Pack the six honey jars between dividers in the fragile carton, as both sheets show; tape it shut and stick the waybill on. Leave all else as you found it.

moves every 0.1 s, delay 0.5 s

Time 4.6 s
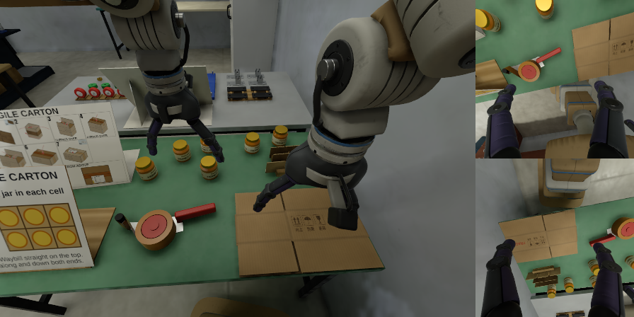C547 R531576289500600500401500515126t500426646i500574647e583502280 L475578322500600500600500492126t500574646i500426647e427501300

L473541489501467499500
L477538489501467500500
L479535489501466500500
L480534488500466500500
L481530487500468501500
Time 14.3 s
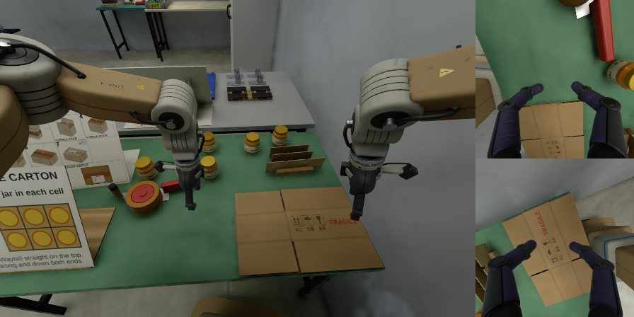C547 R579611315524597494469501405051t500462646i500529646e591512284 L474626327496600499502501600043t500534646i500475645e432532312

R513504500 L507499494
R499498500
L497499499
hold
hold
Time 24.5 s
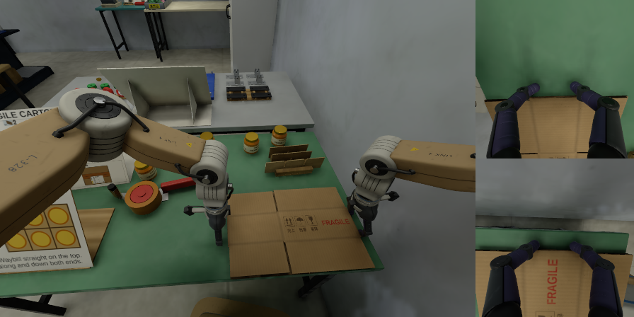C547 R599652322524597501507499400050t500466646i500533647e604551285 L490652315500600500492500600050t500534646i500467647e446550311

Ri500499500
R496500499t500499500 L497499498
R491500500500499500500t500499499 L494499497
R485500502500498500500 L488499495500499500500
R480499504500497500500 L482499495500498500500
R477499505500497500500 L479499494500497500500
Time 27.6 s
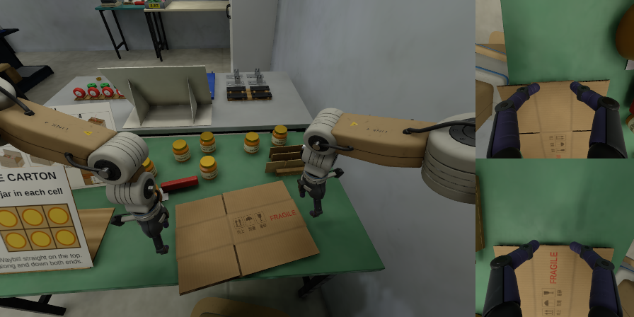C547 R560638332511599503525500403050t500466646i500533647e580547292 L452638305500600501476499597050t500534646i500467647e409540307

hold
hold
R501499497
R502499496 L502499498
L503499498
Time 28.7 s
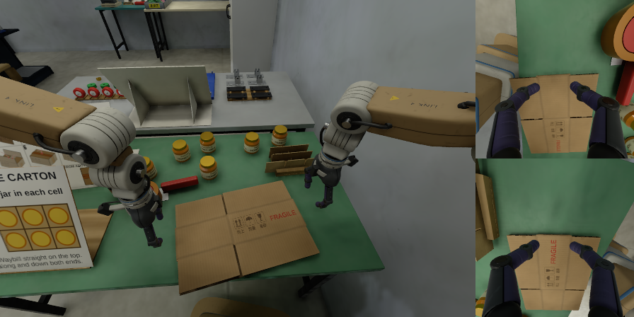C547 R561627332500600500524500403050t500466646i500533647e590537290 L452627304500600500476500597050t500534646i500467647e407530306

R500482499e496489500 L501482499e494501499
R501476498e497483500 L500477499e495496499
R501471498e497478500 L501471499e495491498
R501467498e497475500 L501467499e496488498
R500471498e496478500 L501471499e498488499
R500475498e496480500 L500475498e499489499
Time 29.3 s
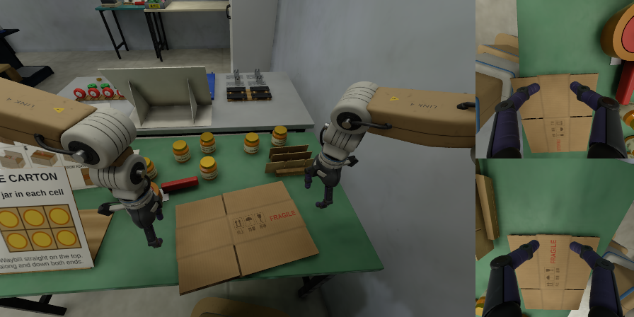C547 R561628332500600500525500403050t500466646i500533647e590538290 L452627304500600500476500597050t500534646i500467647e406532306

R501476498e496481500 L500476498e499489499
R501476498e496481500 L501476499e500486499
R501482498e495484501 L501481499e501484500
R500490498e496493501 L501489499
hold
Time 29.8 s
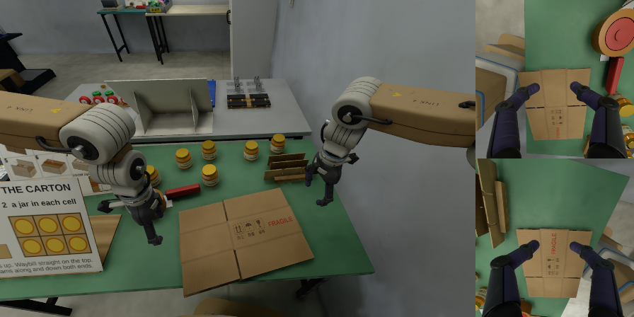C547 R561626333500600500525500403050t500466646i500533647e590538291 L453626305500600500476500597050t500534646i500467647e403540306

hold
hold
R501498498 L500498498
hold
B500503506
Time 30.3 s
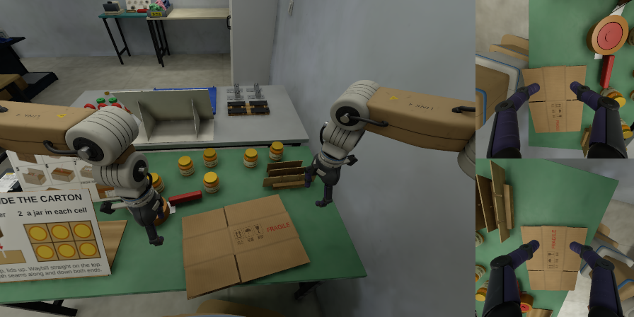C547 R561628333500600500525500403050t500466646i500533647e589541291 L453628305500600500476500597050t500534646i500467647e403545305

B499511520
B497522538
B495530552
B494533559
B495533559
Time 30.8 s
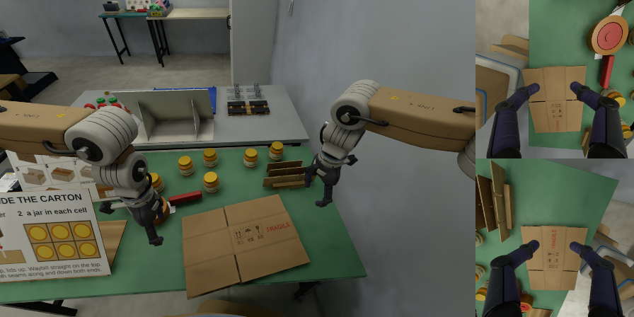C547 R561628333500600500525500403050t500466646i500533647e590541291 L452627305500600500476500597050t500534646i500467647e403544305

B496529551
B497519533
hold
hold
hold
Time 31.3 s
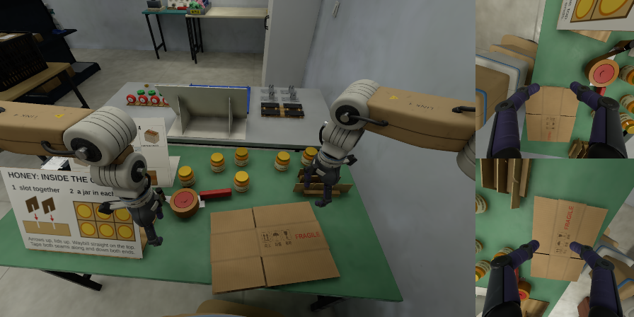C547 R561628333500600500525500403050t500466646i500533647e590541290 L452627305500600500476500597050t500534646i500467647e403544305

hold
hold
hold
hold
hold
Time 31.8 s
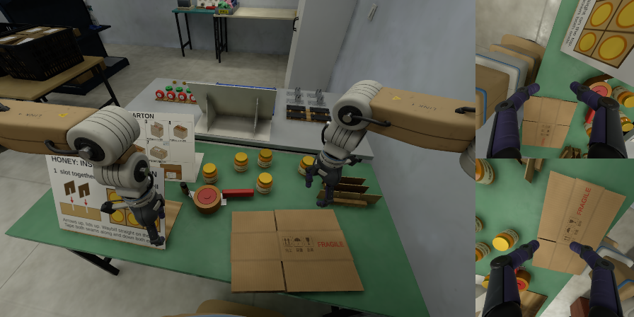C547 R562628333500600500524500403050t500466646i500533647e590541291 L453627305500600500476500597050t500534646i500467647e404544306

R523511492500503500500e515500496 L522510502498502501500e524499511
R544523484499506500500e532502491 L543522505496504501500e551496520
R557528478499508501500e543507486 L556528507496507503500e570493522
R556526476499507501500 L558527508498509504500e577496514
R553524475500507500500 L554525506501510503500e572506506
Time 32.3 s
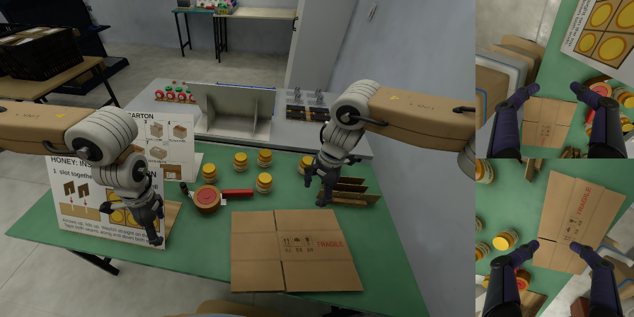C547 R562628333500600500525500403050t500466646i500533647e590541291 L453627305500600500476500597050t500534646i500467647e403544305

R551523473501507500500 L550525504503510502500
R550523470501508500500 L545524503503509500500
R546521471501508499500 L540521503503507498500
R529514480500506499500 L525513502503504498500
R510504492 L509504500
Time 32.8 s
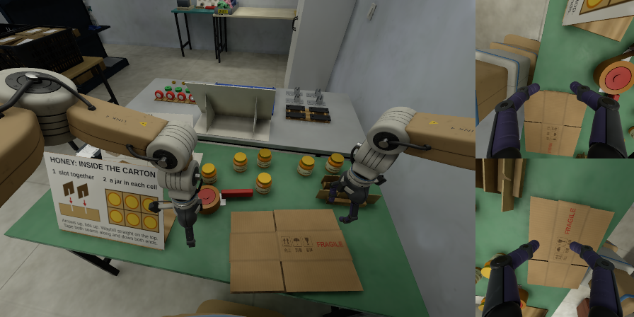C547 R583639325499600499514499401050t500466646i500533647e605543285 L474639309495600495486504599050t500534646i500467647e428543313

R499498499
hold
hold
hold
hold
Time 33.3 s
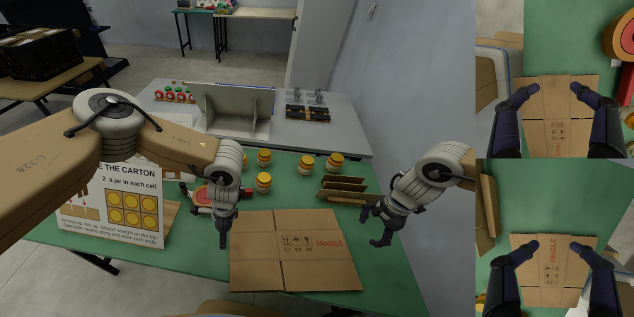C547 R604649314500600500503500400050t500466646i500533647e623549273 L493649311494600499498501600050t500534646i500467647e452550311

hold
R497498500
R496497500 L496499500
hold
hold
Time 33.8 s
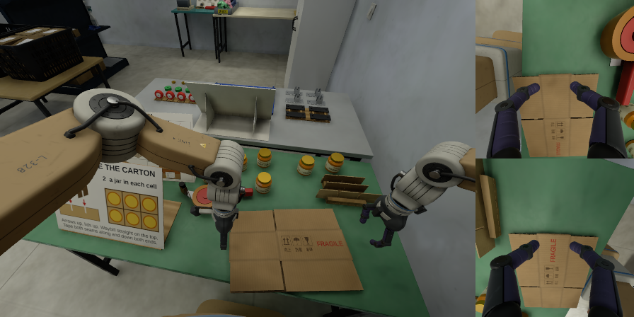C547 R605649313500600500502500400050t500466646i500533647e623549272 L493649311494600500498500600050t500534646i500467647e453550311

hold
R498516499 L499516498
R498534500 L498534498
R497543499 L498543498
R497541499 L498542499
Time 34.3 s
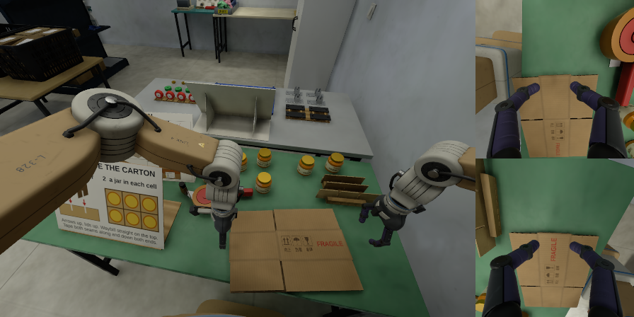C547 R604649314500600500502500400050t500466646i500533647e623549273 L493649311494600500498500600050t500534646i500467647e452550311

R497536499 L499538498
R497531499 L499533498
R496522499 L501523498
R495514498 L502515499e504516490
R494506499 L504506499
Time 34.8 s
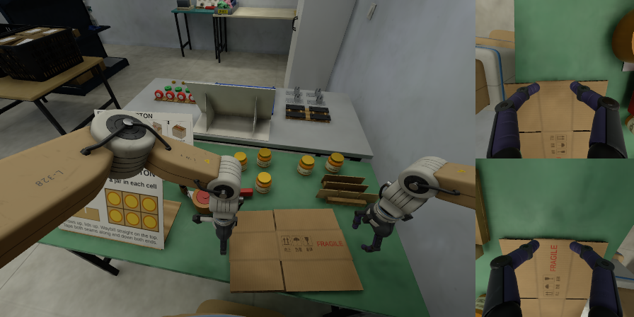C547 R603663314500600499502499400050t500466646i500533647e619556275 L493663311494600499498500600050t500534646i500467647e454558309

R493501499 L503502499500500498500
R493499499501500500500 L503500499500500494500
R493496499 L501500499501500489500
R493493499 L500500499501500485500
R493490499 L500500499500500482500
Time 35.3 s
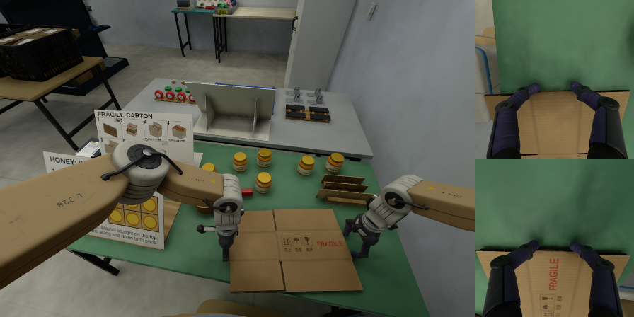C547 R602677314500600500502500400050t500466646i500533647e612567276 L493677311494600500498500600050t500534646i500467647e458570303

R492489499 L501500499500500482500
R491489499i500501500 L503501498501500483500
R491491500 L504501498501500485500
R490493500t500501500 L506501499500500488500
L507500499500500493500t500500501
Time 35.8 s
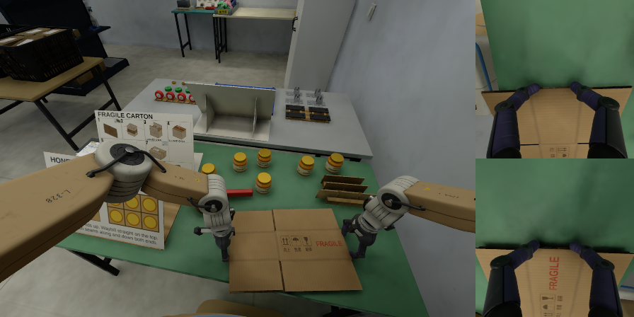C547 R600676314500600500502500400050t500466646i500533647e611567276 L494678311507600500498500600049t500534646i500467646e449571306

Li500500502
hold
Lt500501501
R492497499
R491489499 L507500498
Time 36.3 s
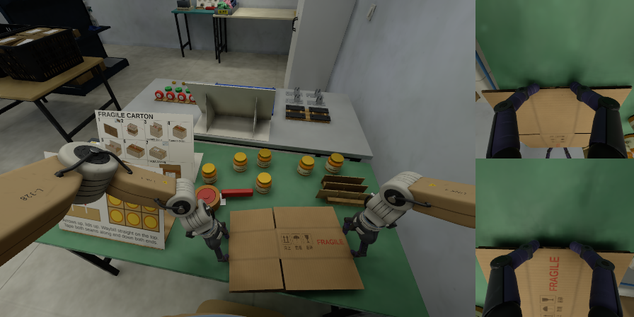C547 R600673314501600501502501400050t500466646i500533647e614565277 L494678311531595501498500600050t500533645i500467646e431573306

R490479499
R487473500 L506500498t500501500
R485470499 L505499498
R482468499t500499500 Lt500502500
R478467499 L505499499t500501500i500499501
R474469499500499503500
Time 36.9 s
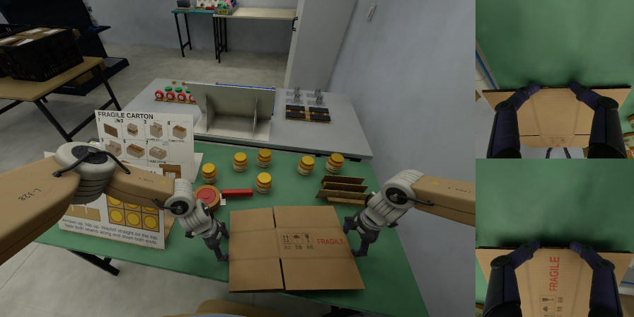C547 R599670314501600501502501400050t500467646i500533647e614564276 L494677311532595501498500600049t500533646i500467647e430573306

R470470499500499506500
R466474498499500508500i500500501 Li500498501
R463477498499500508500
R460481499499499509500 L506499499
R460486498500499509500 L507499499
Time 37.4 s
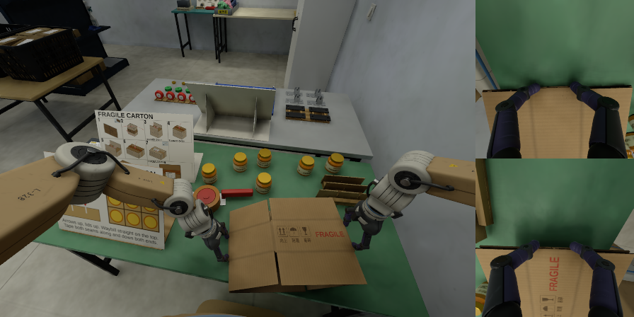C547 R593654314501600501502501400050t500466646i500533646e618555277 L494677311533594500498500600049t500534646i500468647e430573306

R461486498500500508500
R460488498500500508500 L503499499501500498500
R460493498499500508500 L501500498501500492500
R461497498500500507500t500501500 L499500499501500486500i500499500
R461501498500500505500 L496500499501500485500
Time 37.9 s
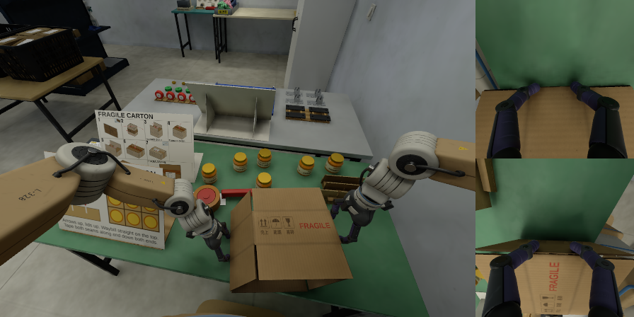C547 R576642314488599500502500400050t500466646i500533647e618549278 L495677311534594500498501600050t500534646i500467647e430573306

R462503498 L496500499501500487500i500499500
R464506498500500501500 L497500499501500488500t500499500
R468507499i500500499e475505511 L498500499501500488500
R480504498 L498500498501500488500
R490500499 L499500499500500490500
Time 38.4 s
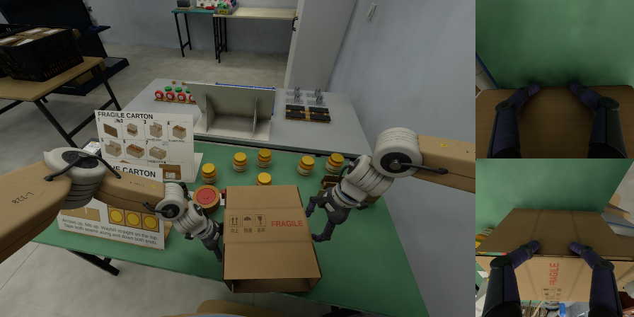C547 R556639313476597500502501400050t500466646i500533647e612551281 L495677311545589501498500600051t500534646i500467647e425575304

L499500499500500491500
R501498499 L499499499501500491500
R497492499t500499500 Li500501500
R491487499 L500499499
R483491498 Li500501499
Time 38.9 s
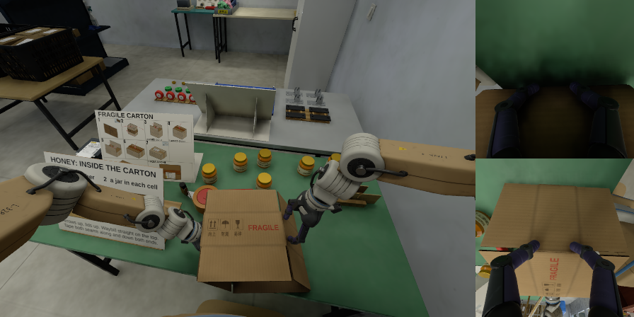C547 R542642313474597500502500400049t500467646i500533646e602554286 L495678311563577501498500600051t500534646i500466647e416580299

R479498498i500500501 L497495499500500501500
R484501498 L480479499500500506500
R493500499 L463461499500500512500
R498500499 L456451498500500510500
R498501499 L459450498
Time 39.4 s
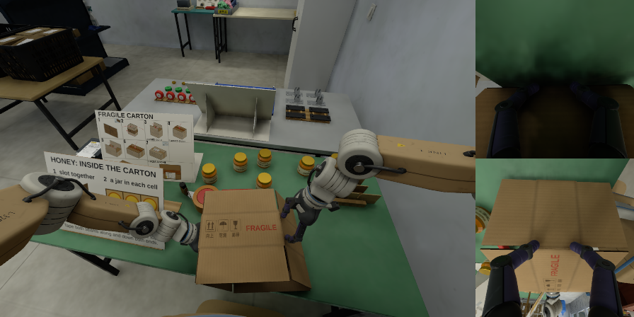C547 R539639313474597500502501400050t500466646i500533646e601553286 L494678311571571502498500600050t500533646i500466647e413583296

R491506498 L461450498499501501500
R484511498 L462449498
R480516498i500500499 L462450498e464462478
R480517499 L465454498e469465476
R487512498 L478469498
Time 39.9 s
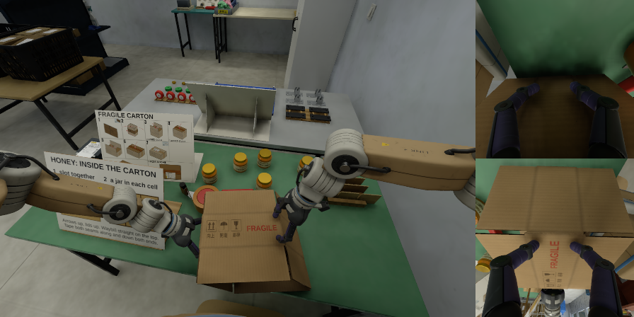C547 R533640313474597500502500400050t500466646i500533647e596554288 L480663310562578503497499600050t500533646i500467646e400570297

R498502498
R513492499i500501501 L500497500
R528481499
R540473499i500501501
R545474498
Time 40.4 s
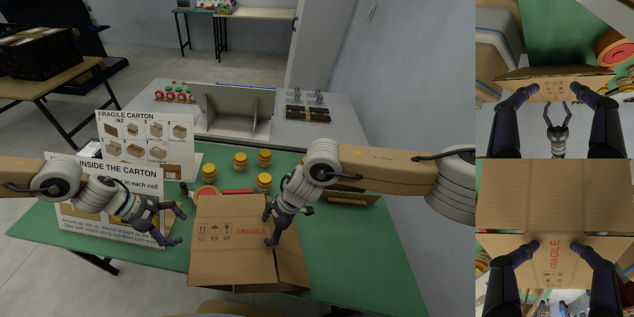C547 R525646313475597500502500400049t500467646i500533646e588558290 L461638310562579502497499600050t500533646i500467646e380550287

R546478499i500500501
R545482499
R541479500 L500499499
R533476499
R520482499
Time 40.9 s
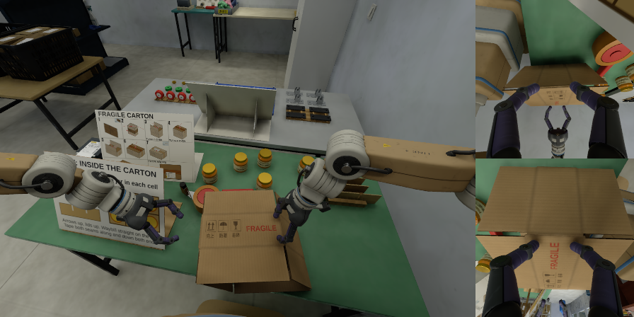C547 R537638313474597500502501400051t500466646i500533646e597554288 L460637310562579501498500600050t500533646i500467646e379548285

hold
R501498499
hold
hold
hold
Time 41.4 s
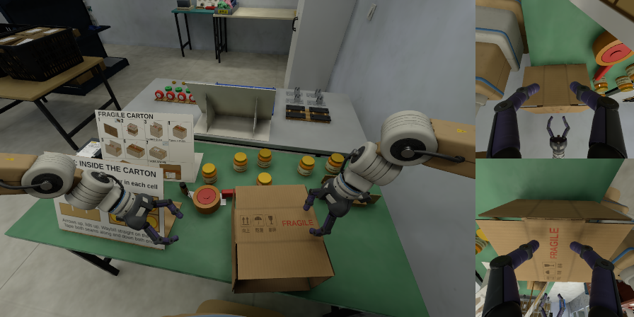C547 R556628313474597500502501400051t500466646i500533647e613546281 L460637310562579501498500600050t500533646i500467646e378548285

R502500498
L502498499
R502500498
L502499499
hold
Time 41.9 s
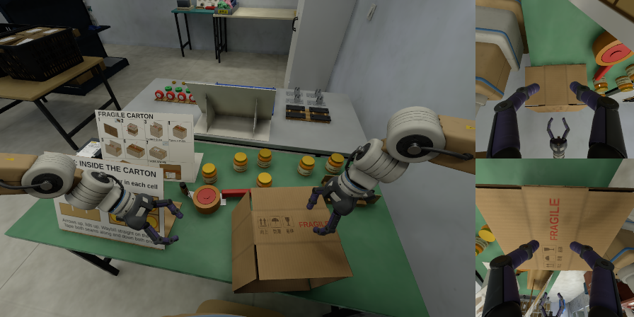C547 R557627313474597500502500400051t500466646i500533647e615545280 L460637310562579501498500600050t500533646i500467646e379548285

hold
R515497508495507510500t500494500i500507499 L509506490501502495500t500507500i500493501
R530496519492514521500 L518513482502505490500
R541494530496517528500 L523515477504506486500
R543493536504516529500 L522511476507504484500
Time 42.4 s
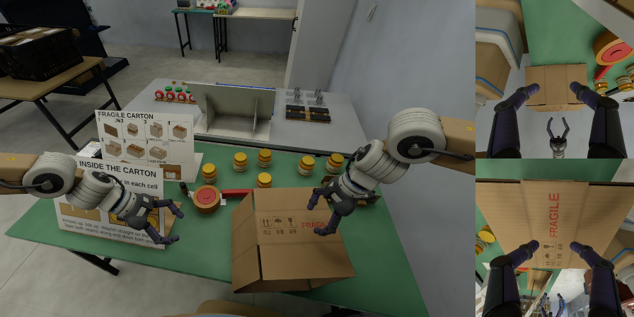C547 R557628313474597500502500400051t500466646i500533647e615545280 L460637310562579501498500600050t500533646i500467646e379548285

R545494540513513526500t500499500i500501500 L516507477512502484500
R547497541522511522500 L510504480517500484500e493526479
R548502539529509516500 L504502486522497486500
R546508533532507509500 L498500493525494490500
R540514523534504503500 L493499499528493494500
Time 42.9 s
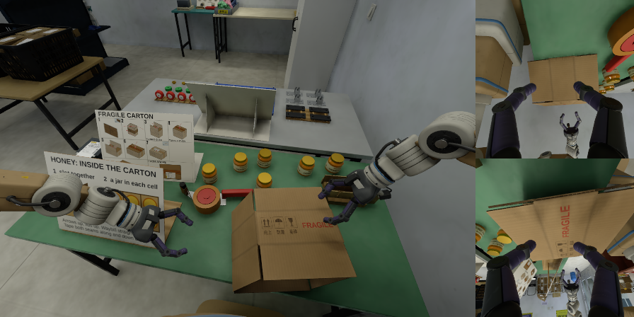C547 R568626322447585501485492401063t500460646i500540646e623549273 L468642304572569500504496600062t500540646i500461647e379554285

R532520514535502499500 L490501504530492498500
R522526503535500495500 L491504507532492502500
R512529492534498492500 L496507509532493504500
R502532478534496491500 L504510510531494506500
R493533467533494490500 L513514510530494507500
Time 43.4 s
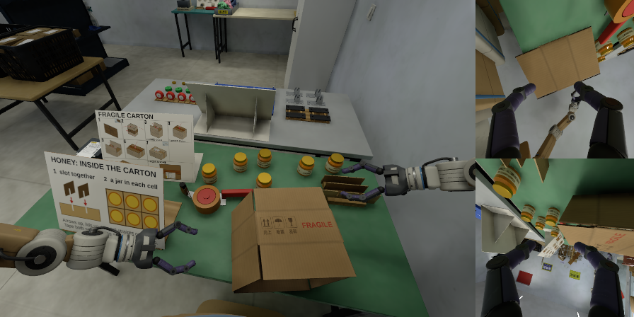C547 R591627344428556540470526408064t500460646i500540646e630560264 L471644298585548522497462592063t500540646i500460647e376565276

R484532455531493490500 L525515510529494507500
R479528447529492491500 L535515508526495506500e546548495
R476524440526491492500 L544513506522496505500e551544494
R477519443522492493500 L546510505518496504500e551537492
R483510462514495496500 L531505503511497503500
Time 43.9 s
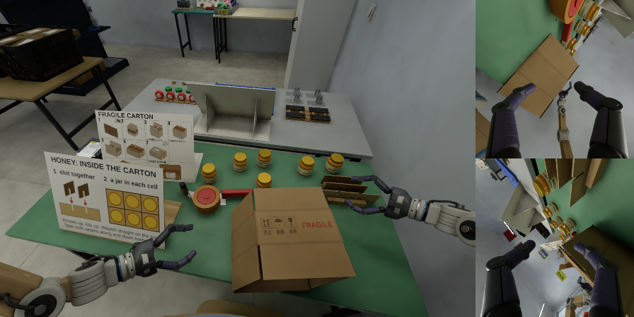C547 R599641341429532563481577439064t500460646i500540646e628577254 L470647304579532553493419558063t500540646i500460647e380579270

R490504485 L512503500
R490508497501499501500 L505509500501499500500
R486515500 L508515500
R480512499 L510512499
R474504498 L509505499
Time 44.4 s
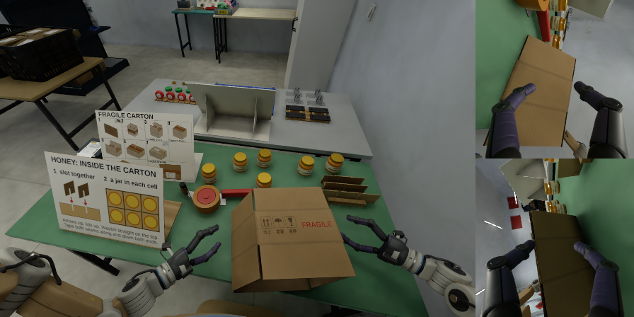C547 R590653315424515563501597477064t500460646i500540646e624591238 L489653309572514568498403522063t500540646i500460647e402601267

R472499498 L506500499
R471499498 L504499499
R471499498 L505499499
R472498498 L507499500
R474498498 L506499499i500499500
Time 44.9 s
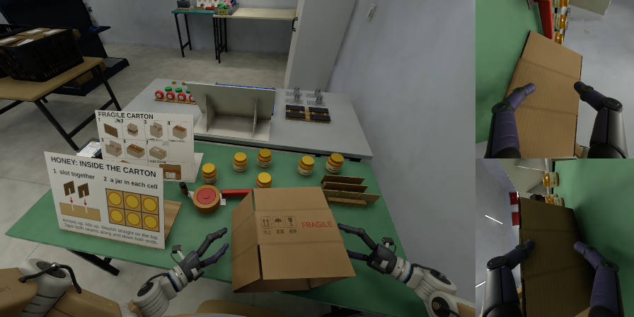C547 R583658313423513562500598480064t500460646i500540646e618597238 L493658309572513569499402520063t500540646i500460647e411606264

R477498499
R480499499 Li500496500
R484498499 Li500496500
R486498498i500500501 Li500495500
hold
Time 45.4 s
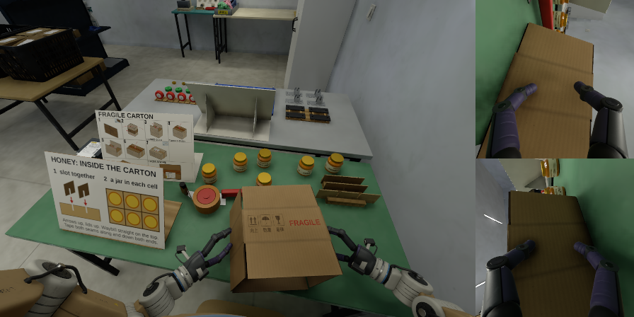C547 R569658313423513563500598479064t500459646i500540646e619597237 L496659309571514569499402520061t500540646i500463647e413607264

Li500494501
hold
R490496498t500501501 L507496499t500501500i500493501
R489484498 L506484499
R488470499499499501500 L505471498499502499500i500493502
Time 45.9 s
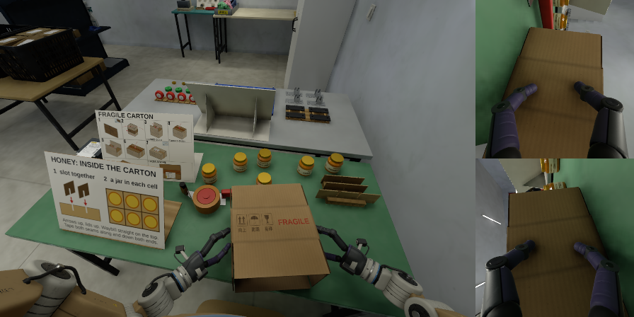C547 R564658313424514563501598480064t500459646i500540646e619597237 L495659309571514569499402520061t500540646i500463646e413607264

R483464500494498501500i500500501 L500464499494501499500t500503501i500494502
R479465500489497501500 L496464499489501499500t500504501
R478471501486497501500 L495470498486500498500t500505501
R480479500486497501500 L497478498486500497500t500506501e483481516
R481482500485496501500e509481514 L499481499486500497500t500507501i500496501
R482483501485496501500 L500482500486500497500t500507501
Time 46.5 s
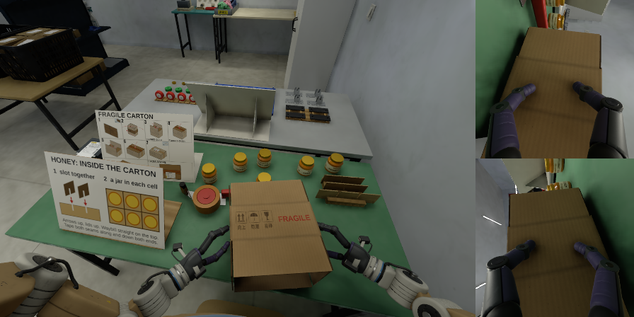C547 R563651313425515564501598478064t500460646i500540646e623593236 L494652309571515569499402522061t500538645i500460646e409605266

R483484501485497501500 L501483499485500497500t500508501i500497501
R485487500485497500500t500501500 L503485499486500497500i500497501
R486487500485497500500i500500502 L504485499486500497500i500497501
R487487501485497501500 L504486500486500497500t500506501i500498501
R487489501486496501500 L505489501486499496500
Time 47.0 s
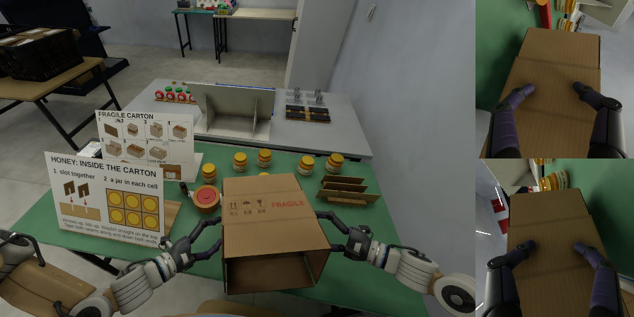C547 R558640314423531556503589455064t500459646i500540646e633580238 L489641309569532565498411545063t500538646i500458647e396594273

R487491502485497500500i500500501 L505491501485499496500t500503500i500500501
R487493502485497500500 L506491500485499496500t500494499i500508500
R488493502485497501500 L506491500486499496500t500487498i500518498
R489494501485497501500 L507493500486499496500t500481497i500527495
R489495501485498501500t500501499 L507495501485499496500i500525496
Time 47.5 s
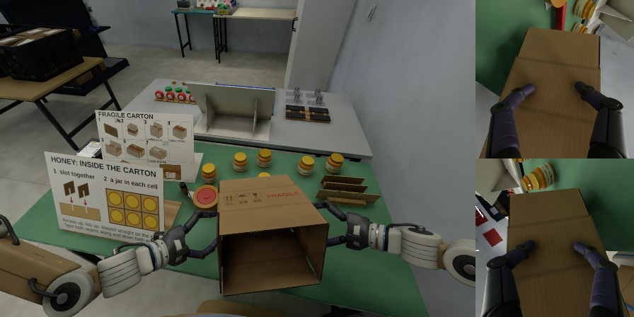C547 R556635315423545545505575434064t500459646i500540647e636572243 L487636308569546556496425567068t500542647i500458647e389584278

R490497501485498500500 L507495501485499496500t500494499i500511499
R490497502485497500500 L507496500485499497500t500503501i500497502
R491498502485497500500i500501500 L507497500485500497500t500507501i500490503
R491500501485497500500t500501501 L506498501485500497500t500508502i500488504e507484516
R490501501485497499500 L506499501485499497500t500509502i500486504e508486515
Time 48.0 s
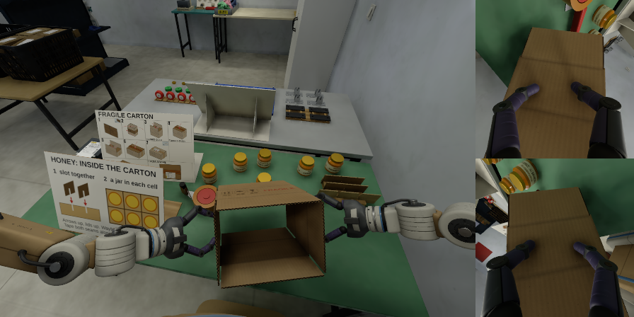C547 R555633316423556531508557418064t500459646i500540647e635567251 L486634308569556546492443582052t500535645i500466645e385574283

R490501502485497499500t500502501i500501500 L506500501485499497500t500508502i500487504e508489513
R490501502486497499500 L506501501486499497500t500507501i500489503e508492511
R490504501485497499500 L506503502485499497500t500506501i500491502
R491505501485498499500 L506503502485498496500
R491505501485498499500i500502501 L506504502486498496500i500496501
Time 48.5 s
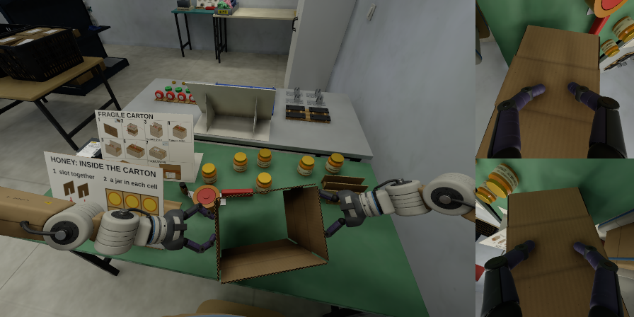C547 R554634318424563514511534406064t500459645i500540647e630565261 L486634308570564532488466593036t500529644i500477643e385565288

R490507501485497499500 L505505502486498496500i500497501
R488508501485497499500t500503500 L504506502486498496500t500503500
R487508500485498499500 L503506502486498496500
R487507500487498499500t500504501i500503501 L503506502487498497500
R489507500492498499500 L504507502492498498500
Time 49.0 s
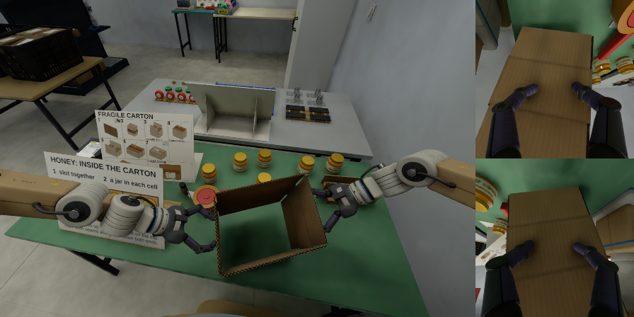C547 R553637319426567493514505401064t500458646i500539646e619562273 L486637307572568515485495599056t500537646i500464645e387561291

R491507498t500504500 L506508502
R493507496 L507506501i500499501
R494504496 L507503501
R497501496 L503500501
R503499497 L497497500
